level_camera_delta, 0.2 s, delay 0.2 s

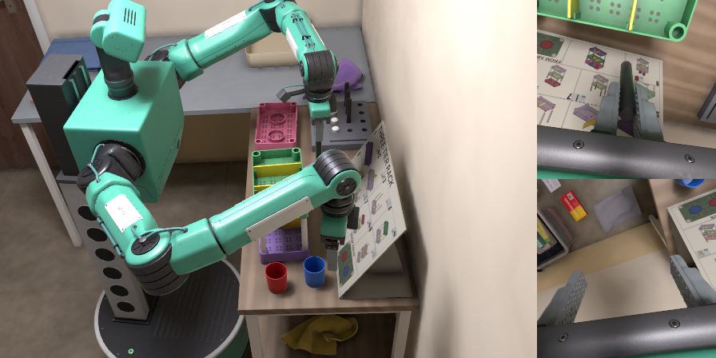R 76 931 796, -1 100 0, 21 0 98, 88. L 67 947 1205, -1 100 1, -5 -1 100, 15. Base. Camera 1269, -5 67 74, 100 7 0

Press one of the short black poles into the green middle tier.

R500500500 L467488401499500500485 B500500500
